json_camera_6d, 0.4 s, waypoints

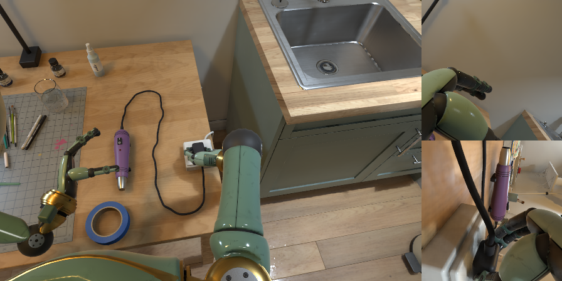R -35 34 834, -22 -29 93, -98 5 -22, 29, tips 7 20 103, 18 60 105, 4 63 105. L -225 21 576, 82 -46 34, 56 76 -34, 81, tips 13 10 103, 18 -89 104, 3 -89 105. Camera 1517, 2 -54 -84
{"right": {"position": [-0.035, 0.034, 0.834], "rotation": [-0.015, 0.955, 0.295, -0.975, 0.051, -0.215], "gripper": 0.029, "thumb": [0.007, 0.020, 0.103], "index": [0.018, 0.060, 0.105], "middle": [0.004, 0.063, 0.105]}, "left": {"position": [-0.225, 0.021, 0.576], "rotation": [0.105, -0.469, -0.877, 0.560, 0.756, -0.338], "gripper": 0.081, "thumb": [0.013, 0.010, 0.103], "index": [0.018, -0.089, 0.104], "middle": [0.003, -0.089, 0.105]}}

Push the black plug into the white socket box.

{"right": {"position": [-0.036, 0.029, 0.832], "rotation": [0.043, 0.955, 0.294, -0.982, 0.095, -0.165], "gripper": 0.014, "thumb": [0.018, 0.062, 0.081], "index": [0.017, 0.031, 0.093], "middle": [0.004, 0.044, 0.098]}, "left": {"position": [-0.225, 0.018, 0.579], "rotation": [0.104, -0.470, -0.877, 0.560, 0.756, -0.338], "gripper": 0.081, "thumb": [0.013, 0.010, 0.103], "index": [0.018, -0.089, 0.104], "middle": [0.003, -0.089, 0.105]}}
